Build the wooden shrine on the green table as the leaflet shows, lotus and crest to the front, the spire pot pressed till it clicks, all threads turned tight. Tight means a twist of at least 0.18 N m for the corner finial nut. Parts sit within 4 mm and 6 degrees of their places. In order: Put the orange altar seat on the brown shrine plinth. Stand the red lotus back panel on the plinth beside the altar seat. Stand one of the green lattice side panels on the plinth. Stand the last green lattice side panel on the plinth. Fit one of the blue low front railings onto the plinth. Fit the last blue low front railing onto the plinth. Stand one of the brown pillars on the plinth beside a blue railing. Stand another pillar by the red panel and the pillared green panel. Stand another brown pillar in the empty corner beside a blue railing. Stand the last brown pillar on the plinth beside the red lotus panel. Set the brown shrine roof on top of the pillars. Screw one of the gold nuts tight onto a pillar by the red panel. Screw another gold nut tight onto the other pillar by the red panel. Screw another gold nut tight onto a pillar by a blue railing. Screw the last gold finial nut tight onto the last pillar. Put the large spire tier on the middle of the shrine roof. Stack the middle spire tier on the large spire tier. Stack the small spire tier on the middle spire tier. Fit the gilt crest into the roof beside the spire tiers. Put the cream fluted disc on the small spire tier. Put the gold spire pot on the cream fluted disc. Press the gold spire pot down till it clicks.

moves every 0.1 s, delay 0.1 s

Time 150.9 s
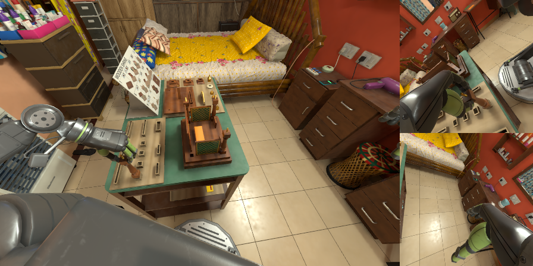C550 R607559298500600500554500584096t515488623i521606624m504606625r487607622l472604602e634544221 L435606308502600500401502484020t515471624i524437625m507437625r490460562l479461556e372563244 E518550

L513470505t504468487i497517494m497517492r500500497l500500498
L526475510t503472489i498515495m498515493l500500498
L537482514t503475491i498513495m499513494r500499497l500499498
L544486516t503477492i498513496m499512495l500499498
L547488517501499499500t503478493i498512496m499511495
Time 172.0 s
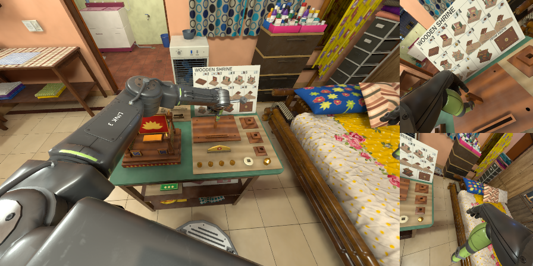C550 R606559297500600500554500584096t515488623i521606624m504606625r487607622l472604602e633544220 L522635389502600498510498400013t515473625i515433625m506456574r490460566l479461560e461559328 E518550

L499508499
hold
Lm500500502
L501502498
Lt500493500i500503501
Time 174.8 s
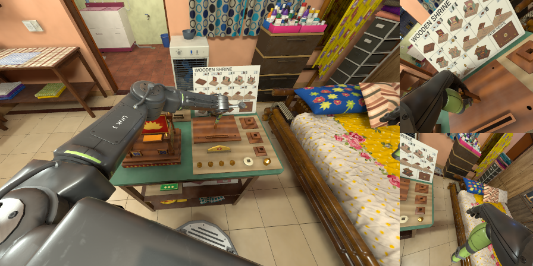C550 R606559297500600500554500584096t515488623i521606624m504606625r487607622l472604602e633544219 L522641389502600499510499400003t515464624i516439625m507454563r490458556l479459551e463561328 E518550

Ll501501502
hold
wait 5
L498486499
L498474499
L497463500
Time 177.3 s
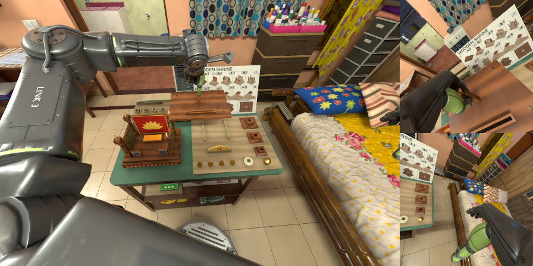C550 R606559297500600500554500584096t515488623i521606624m504606625r487607622l472604602e633544220 L499587380502600499510499400003t515464624i516439625m507454563r490458556l479462554e428530323 E518550

R499499499 L462487484e465499484
L463488484e467500483
L462488484
L462486485
L463487485499500501500
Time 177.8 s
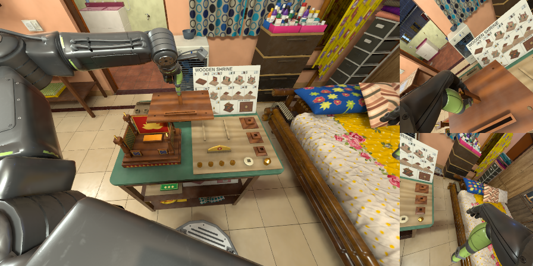C550 R606559297500600500554500584096t515488623i521606624m504606625r487607622l472604602e634544220 L476581371502600499510499400003t515464624i516439625m507454563r490458556l479462554e408530314 E518550

L463488485
L462488484
L462487484
L463487484
L463488485
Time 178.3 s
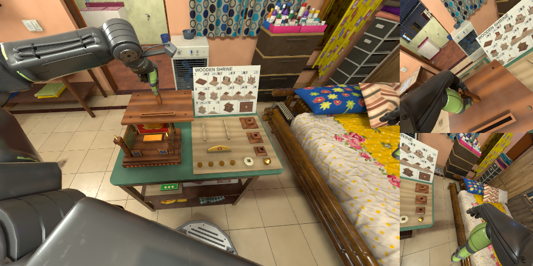C550 R606559298500600500554500584096t515488623i521606624m504606625r487607622l472604602e634544220 L457576364502600499510499400003t515464624i516439625m507454563r490458556l479462554e392535301 E518550

L464494485
L466502485
L475513489
L485522493
L494523496
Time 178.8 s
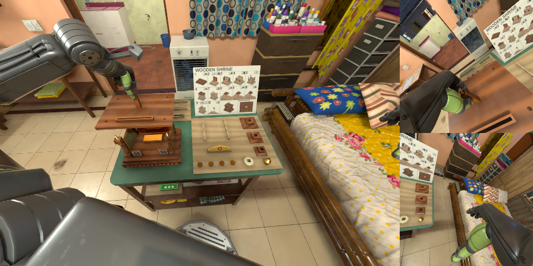C550 R607559298500600500554500584096t515488623i521606624m504606625r487607622l472604602e634544220 L439576357502600499509499400003t515464624i516439625m507454563r490458556l479462554e381545287 E518550

L499517498
L501508498
L501502498
hold
hold
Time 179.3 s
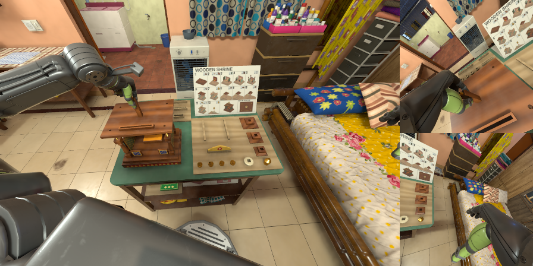C550 R607559298500600500554500584096t515488623i521606624m504606625r487607622l472604602e634544220 L437585356501600499510499400003t516464624i516439625m507454563r490458556l479462554e379548284 E518550

hold
hold
hold
L502497499
L503497498
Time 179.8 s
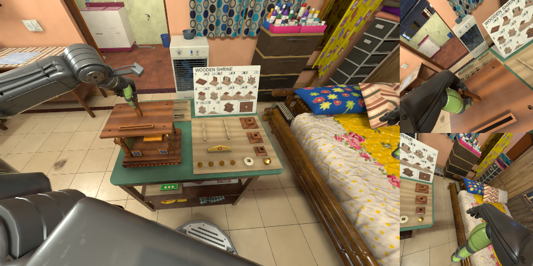C550 R607559298500600500554500584096t515488623i521606624m504606625r487607622l472604602e634544220 L437585356501600499510499400003t516464624i516439625m507454563r490458556l479462554e379548284 E518550

hold
hold
hold
L501504500500500499500
L502510500500501498500
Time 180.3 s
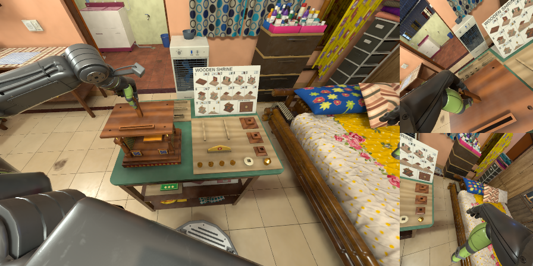C550 R607559298500600500554500584096t515488623i521606624m504606625r487607622l472604602e634544220 L438585356501600499510499400003t515464624i516439625m507454563r490458556l479462554e379548285 E518550

L501511500
L501509499
L501507498501500499500
L500506498
L500503498
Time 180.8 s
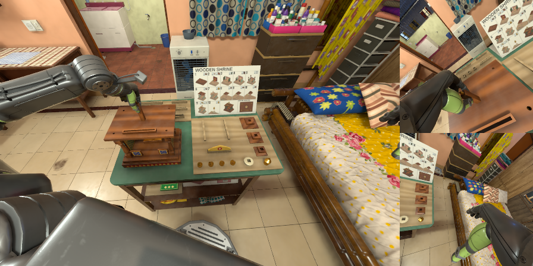C550 R607559298500600500554500584096t515488623i521606624m504606625r487607622l472604602e634544220 L438592356503600499509499400003t515464624i516439625m507454563r490458556l479462554e379549284 E518550

hold
hold
L500501499
L500505499
L501508499
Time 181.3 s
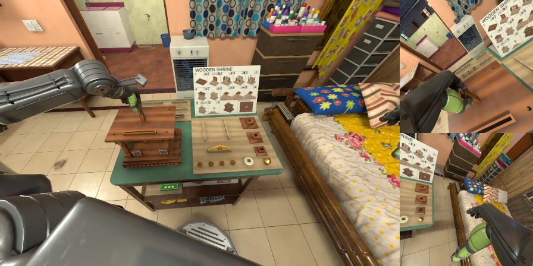C550 R607559298500600500554500584096t515488623i521606624m504606625r487607622l472604602e634544220 L438594356504600500509499400003t515464624i516439625m507454563r490458556l479462554e379549284 E518550

L501507498
L500503498
hold
hold
L501498499
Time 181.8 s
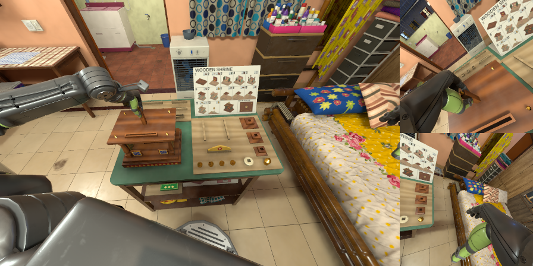C550 R607559298500600500554500584096t515488623i521606624m504606625r487607622l472604602e634544220 L438597356504600500509499400003t515464624i516439625m507454563r490458556l479462554e378550284 E518550

hold
L500499499t501491497i501509497l500501500
Lt500499500i500500501l500500501
Lt500502500i500498500l500499500
Lt500504500i500496500l501499500
Lt500504499i500496499l501500500
Lt500503500
Lt500504500i500499500m500500503r500501502l500500502
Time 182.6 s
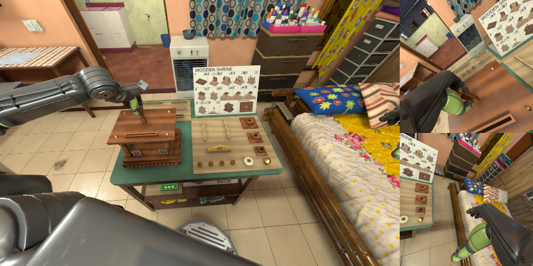C550 R607559298500600500554500584096t515488623i521606624m504606625r487607622l472604602e634544220 L438597356504600500509499400009t515469624i516434625m507454563r490458556l479462554e378550284 E518550

Lm500501506r500502506l500500502
L500494498r500501505l500499504
L500484499m500501507
L499473499r500500502l500499503
L499465499m500501504r500500502
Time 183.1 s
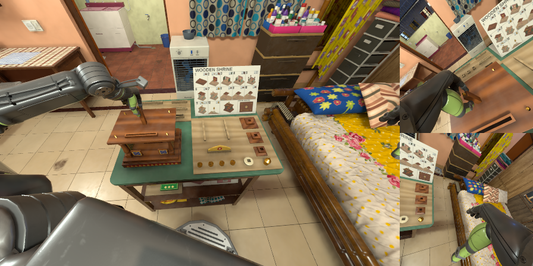C550 R607559298500600500554500584096t515488623i521606624m504606625r487607622l472604602e634544220 L438593356504600500509499400012t515472624i516434625m507456570r490459561l478461558e378550284 E518550

L507464497m500500502r500500502e505488507
L520469494500500501500i499500500m500500502r500500502e510482516
L529476492r500500502l501500500e515478521
L531483491500499502500e514482521
L525491493r500500501e513485517
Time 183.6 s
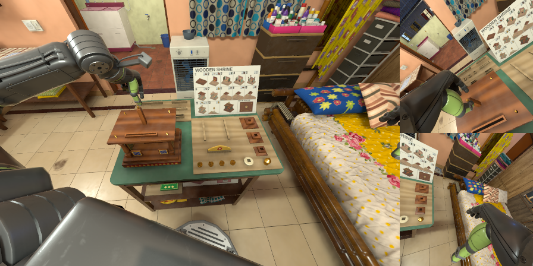C550 R607559298500600500554500584096t515488623i521606624m504606625r487607622l472604602e634544220 L447578354503600500509499400012t515472624i515433625m507456574r490459565l478461560e382543290 E518550

L516503495r500501501
L508507497
L502505498
hold
L499499499500501500500
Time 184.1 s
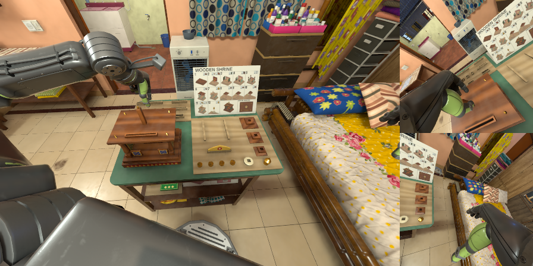C550 R607559298500600500554500584096t515488623i521606624m504606625r487607622l472604602e634544220 L453579353502600499510499400012t515472624i515433625m507456574r490460566l479461560e386539295 E518550

hold
hold
Lt500502501i500498501m499500501
Lt500510502i500488502m499499510
Lt500523502i504475502m498488533
Lt500533499i506472499m498459547
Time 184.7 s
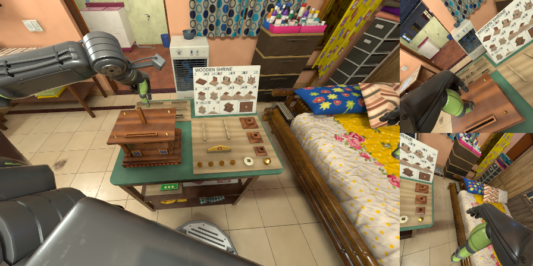C550 R607559298500600500554500584096t515488623i521606624m504606625r487607622l472604602e634544220 L453579353502600499509499400017t515475625i515430627m506457577r490460566l479461560e386539295 E518550

Lt500530497i506475497m499446539
Li506484497m502452518
Lm502473502
Lt500503499m502488499
hold
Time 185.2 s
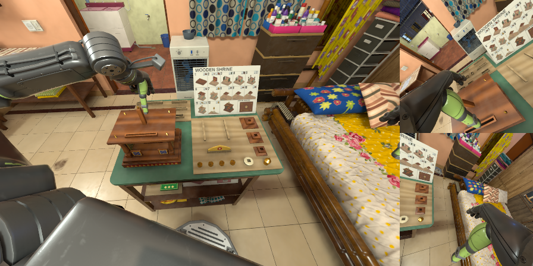C550 R607559298500600500554500584096t515488623i521606624m504606625r487607622l472604602e634544220 L453579353502600499509499400096t515511623i523395624m506399626r490460566l479461560e386539295 E518550

hold
Lm500499500
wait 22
L508506495t500486502i500509501m500509500
L516514491t500483502i500512501m500512500
L523520487t500485501i500512500m500512500
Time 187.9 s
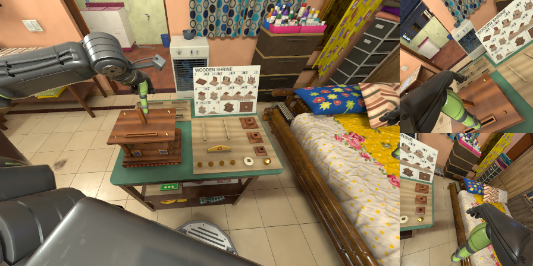C550 R607559298500600500554500584096t515488623i521606624m504606625r487607622l472604602e634544220 L454580352502600499509499400096t515510623i524397625m507395625r490460566l479461560e386539295 E518550

L527524485t500490500i500509499m500512500
L532529483500500499500t500496499i500510499m500512500
L535532482t500494500i500505500m500510500e527495527
L536533481i500505500m500505500
L538534480500501500500t500494500m500501500
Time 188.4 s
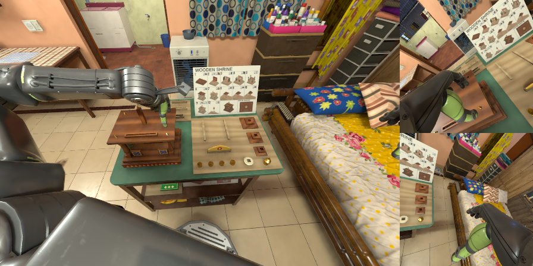C550 R607559298500600500554500584096t515488623i521606624m504606625r487607622l472604602e634544220 L470594345502600499509499400062t515492624i524416625m506416625r490460566l479461560e396537306 E518550

L538534480t501484499i499509500m500506499r500500498l500500498
L538535480t500496500i500503500m500503500r500499500l501500500e548510531
L535535481500500499500t500503500i500499500m500500501r500500501l500500501e549514526
L532536483m500497500l500500501e544519522
L526538486m500498500e540525516
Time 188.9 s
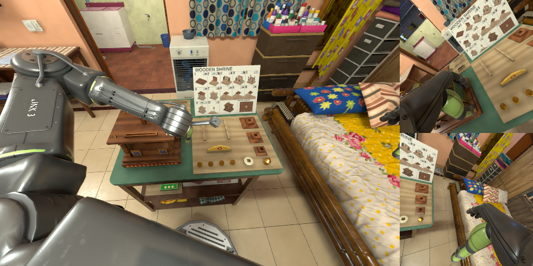C550 R606559298500600500554500584096t515488623i521606624m504606625r487607622l472604602e633544220 L490613335501600499509499400048t515483624i523421625m506420625r490460565l479461559e420540323 E518550

L520539489500501499500e532525511
L514540491t500501500e526527507
L510537493e520525504
L506538495e515526502
L503533498e510523500
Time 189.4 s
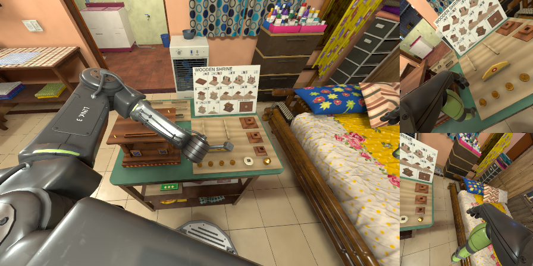C550 R606559298500600500554500584096t515488623i521606624m504606625r487607622l472604602e633544220 L500635329501600499508499400055t515488624i523418625m506418625r490460566l478461560e437554329 E518550

L500527499e506519499
L500518499e504513499
L499509499e503507499
L499504499e499503500
Le500501500
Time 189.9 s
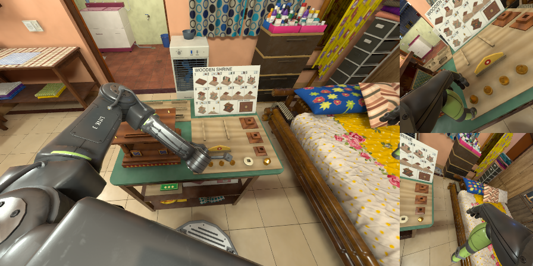C550 R606559298500600500554500584096t515488623i521606624m504606625r487607622l472604602e633544220 L502648329501600499508499400055t515488624i523418625m506418625r490460566l478461560e440563328 E518550

hold
hold
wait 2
L498499500
L497499500
hold
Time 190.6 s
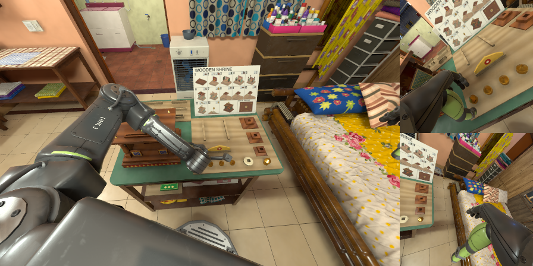C550 R606559298500600500554500584096t515488623i521606624m504606625r487607622l472604602e633544220 L501649329501600499508499400055t515488624i523418625m506418625r490460566l478461560e440564328 E518550

hold
hold
L495497502
L492495503500499501500
L493500502
L497506500
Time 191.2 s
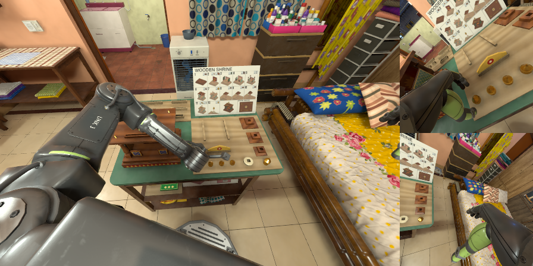C550 R606559298500600500554500584096t515488623i521606624m504606625r487607622l472604602e633544220 L499648330501600499509499400055t515488624i523418625m506418625r490460566l478461560e438563328 E518550

L498506500
L499502500
hold
hold
L500510499t500488500i500512500m500512500
L501520499e509512499
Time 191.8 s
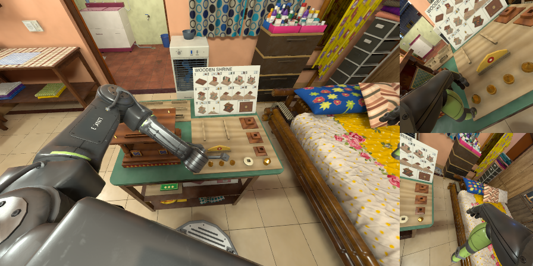C550 R606559298500600500554500584096t515488623i521606624m504606625r487607622l472604602e633544220 L499650330500600499509499400055t515488624i523418625m506418625r490460566l478461560e438564328 E518550

L501523499499499501500t500488500i500512500m500512500
L500518499t500490500i500512500m500512500
L499510499500500500500t500490500i500507500m500505500
Lt500497500i500505500m500505500
Li500501500m500501500
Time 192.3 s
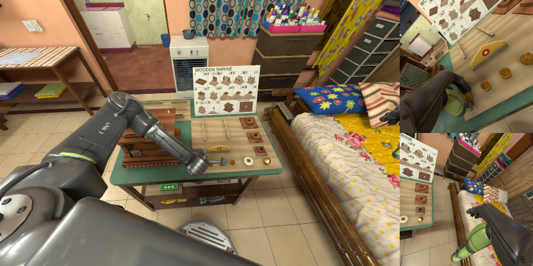C550 R606559298500600500554500584096t515488623i521606624m504606625r487607622l472604602e633544220 L499659330499600498510498400021t515472625i524436626m507435626r490460566l478461560e441570327 E518550

Lt501486496i499508498m499508497r500500498l501500499
L499498500t503471488i498515494m499515493r500500497l501500497
L499489500500495500500t505462481i497519492m499519490
L499477500500490500500t504465483i497517493m499518491r500500497l501500497
L499468500500487499500t504466484i497517494m499520491r500500497l501500497e502485503
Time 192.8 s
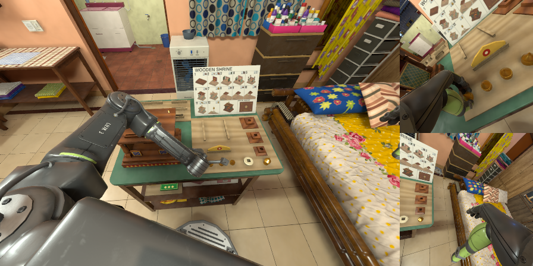C550 R606559298500600500554500584096t515488623i521606624m504606625r487607622l472604602e633544220 L499658330499600498512498401015t516468624i524439625m506437625r490460564l479461557e441569327 E518550

L499463500501484500500t502467485
L499459500501482500500t501469486m500519491r500500497l500500498
L499456500500481500500t500473488i498514494m500516492l500500498e505485502
L498455502500480500500t499477491i498511496m500514494r500499497l500500498e507481502
L497454503500479501500t498481493i498509497m500512495l500499498e505478503
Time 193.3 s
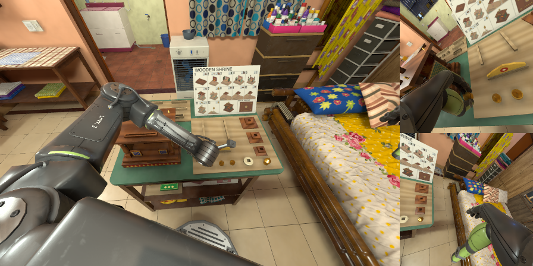C550 R606559298500600500554500584096t515488623i521606624m504606625r487607622l472604602e633544220 L499638330500600499541499409015t517468624i524440625m506437625r490460560l479461554e443562329 E518550

Re500501501 L493456508500479501500t499483495i499507498m499511496r500499498e504468502
L488458514500479501500t499484495i499506498m499510496r500499499e501455500
L482462523500480500500t500484495r500499499l500499499e496451496
L476469530500482500500t500485495i499505498e484466495
L472477536500485500500t501483494i499506498m500511495r499499499l500499499e478483495
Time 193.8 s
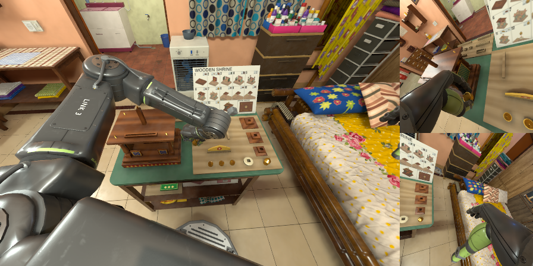C550 R606559298500600500554500584096t515488623i521606624m504606625r487607622l472604602e633544220 L495616336500600499572499431016t515469624i523440625m506437626r490459557l479459552e443542329 E518550

L469484540500488501500t501480493i499507497m499513494r499499499e476491495
L467490541500489501500t501477492i498509497m499514494r499498499e478496495
L466490540500490501500t502474490i498510496m499515493
L464490537500490500500t502473489i498510496m500516492
L460490534501489500500t502473489i499511496m500517492
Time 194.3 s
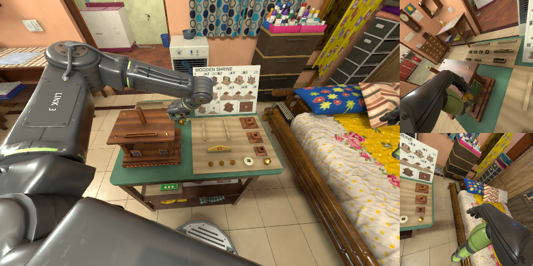C550 R606559298500600500554500584096t515488623i521606624m504606625r487607622l472604602e633544220 L481608355500600498585499448015t515469624i523441625m506437625r490457556l478458551e431537326 E518550

L456489529501489500500
L453489524501489501500t502474490m499516493e479497492
L451489518501489501500t501475491i498509497e477496490
L450489512501489500500t501477492i498508498m499514494e475499489
L448490506500489500500t501479493i498507498m499513495e473500487
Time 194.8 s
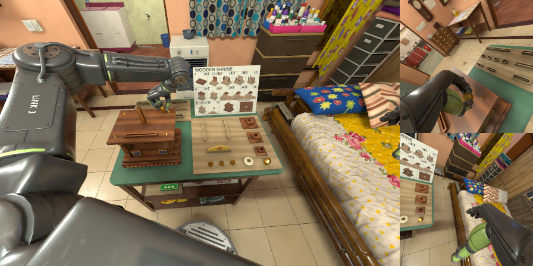C550 R606559297500600500554500584096t515488623i521606624m504606625r487607622l472604602e634544220 L458603371500600498594499466015t515469624i524441624m507437626r489457556l478458551e419537322 E518550

L448490502500490501500t501481494i498506498m499512495e473499485
L447489498500490501500t501483495i499505498m499511495e473500484
L448490496500490500500t500485496i499504499m499510496e474501483
L450490495501490500500t500486496
L452491495501490501500
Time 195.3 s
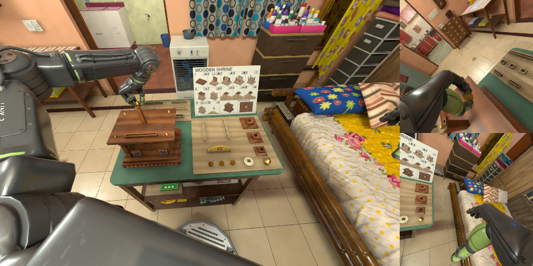C550 R606559298500600500554500584096t515488623i521606624m504606625r487607622l472604602e634545220 L428598373500600498599499486016t515469624i524441625m507437626r489457556l478458551e404537313 E518550

L460495496500486501500t500487496
L470500497500481501500i499504499
L484505498500478501500i499503499
L495508499501477501500
L499510499501476501500i499504498e516502513
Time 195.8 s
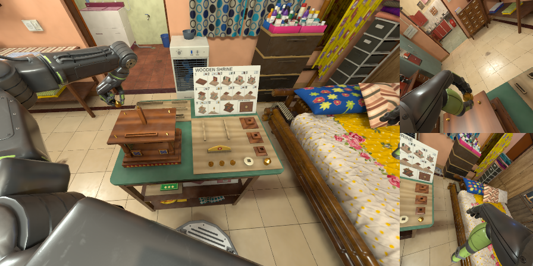C550 R607559298500600500554500584096t515488623i521606624m504606625r487607622l472604602e634544220 L409597371500600498599500516016t515470624i524440625m506437626r489457556l478458551e399539310 E518550

L500510499501477500500
L500509498500478500500t501485495i499505498m500511495
L500508498500479500500t501483494i499506498m500512494
L500507499501483500500t501480493i499507498m499513494
L500505499500488500500t501478492i499508497m499514493
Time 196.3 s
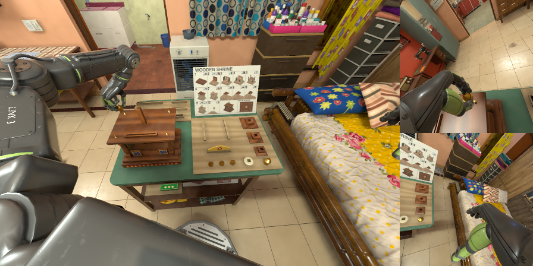C550 R606559298500600500554500584096t515488623i521606624m504606625r487607622l472604602e634544220 L409603371500600499583501555016t515470624i523440625m507437625r489457556l478458551e407542316 E518550

L500502498500493500500t502475491i499509497m499515493
hold
hold
hold
Lt501477492i498507498
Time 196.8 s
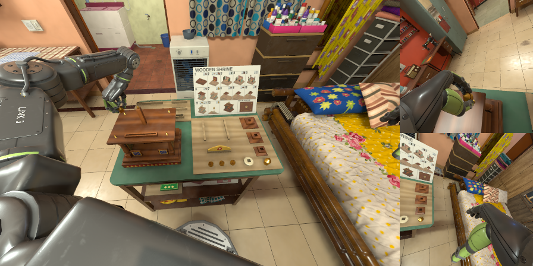C550 R606559298500600500554500584096t515488623i521606624m504606625r487607622l472604602e634544220 L409605371500600499576501565015t515469624i524441625m506437625r489457556l478458551e408543317 E518550

Lt501479493m499514494
Lt501480493i498506498m499513494
Lt501481494i499506498m499512495
Lt501482494i499505498m500512495
L501498499
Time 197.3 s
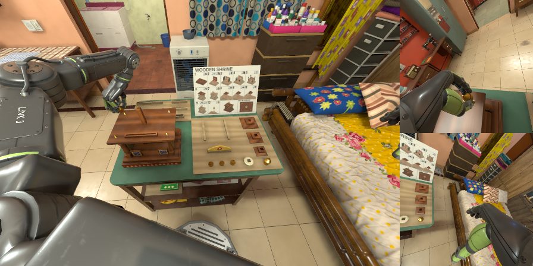C550 R607559298500600500554500584096t515488623i521606624m504606625r487607622l472604602e634544220 L409605371500600499576501565016t515469624i523441625m505437625r489457556l478458551e408543317 E518550

Lt500483494
Lt500482494i499506498
Lt501480493i499507497m499513494
Lt501478492i499508497m499514493
L501501499t501477492
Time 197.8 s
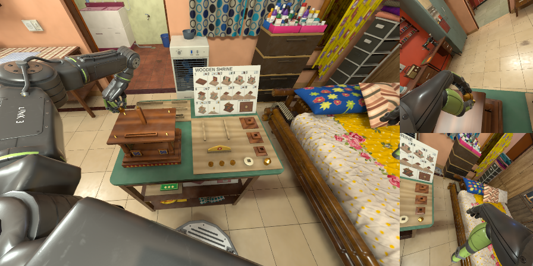C550 R606559298500600500554500584096t515488623i521606624m504606625r487607622l472604602e634544220 L409604371500600499576501565016t515469624i523441625m506437625r489457556l478458551e409543317 E518550

L503504500501500498500t501475491i498508497m500515493
L504507501t501474490i498509497m500516493
L502507500501500498500
L500507499t501475491m500515493
L500507499t501476491
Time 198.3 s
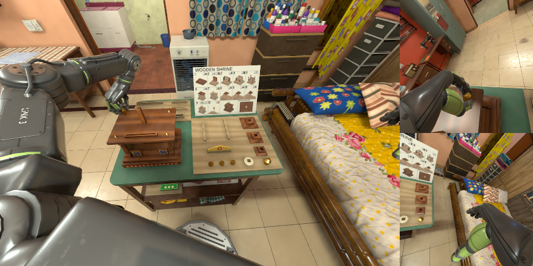C550 R606559298500600500554500584096t515488623i521606624m504606625r487607622l472604602e634544220 L410608372502600500576498565015t515469624i523441625m506437625r489457556l478458551e409545317 E518550

L500507499t501477492i499508498
Lt501478493i499507498m499513495
Lt501479493i499506498
Lt501480493m499512495
Li499505498
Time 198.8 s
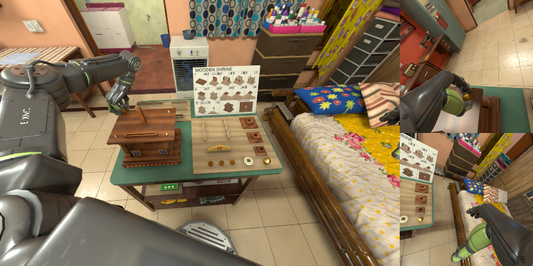C550 R607559298500600500554500584096t515488623i521606624m504606625r487607622l472604602e633545221 L410609373502600500576498565015t515470624i524441625m506437625r489457556l478458551e409545318 E518550

L499502499
L500496498500500500500t501477492i499506498m499513495
L500491498t501475491i498508497m499515494
L500488499
L500489498
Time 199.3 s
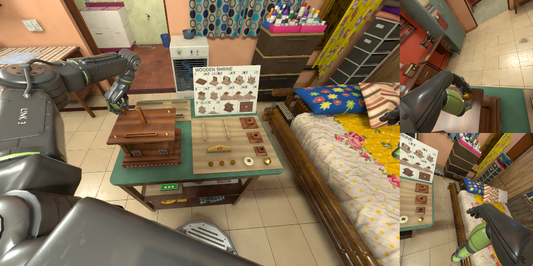C550 R607559298500600500554500584096t515488623i521606624m504606625r487607622l472604602e634544220 L411607372502600500576498565015t515469624i524441625m506437625r489457556l478458551e409545317 E518550

L500493498t501477491i499508497
hold
Lt501478492i499507498m500514494
hold
hold
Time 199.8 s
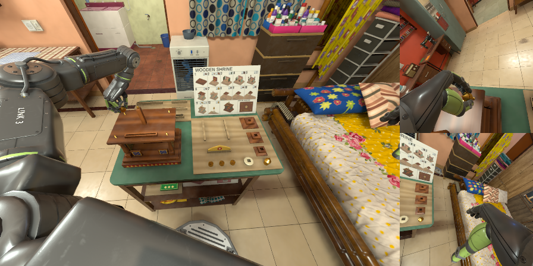C550 R606559298500600500554500584096t515488623i521606624m504606625r487607622l472604602e634544220 L411605372502600500576498565015t515469624i523441625m506437625r489457556l478458551e408544317 E518550

Lt500480493
L499501499t500481494i499506498
L499505500t500482494m500513495
L499508500
L500508500t500482494i499505498e504502503
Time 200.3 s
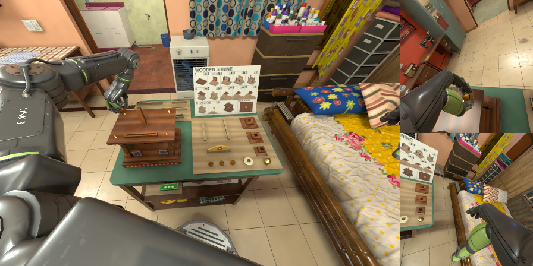C550 R606559298500600500554500584096t515488623i521606624m504606625r487607622l472604602e634544220 L410607372502600500576498565016t515469624i523441625m506437625r489457556l478458551e409544317 E518550

L500507499t500483494e503500502
L500506499
L500505498
Lt501479493i499507498m499514494
Lt501476491i499508497m499515493
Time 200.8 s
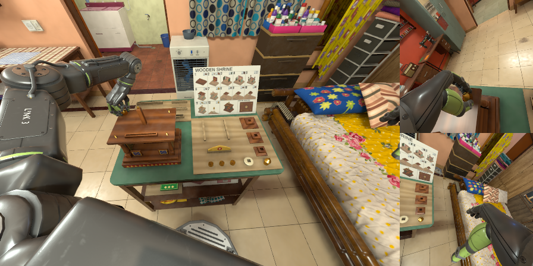C550 R606559298500600500554500584096t515488623i521606624m504606625r487607622l472604602e634544220 L410610372502600500576498565016t515469624i523441625m507437625r489457556l478458551e409545318 E518550

L500501499t501475491i498509497m499516493
Li498508497
L501501499500513500500
L501501500500536500500
L501501499500553500500t501476492m499515494
L501501499500559500500e465493471
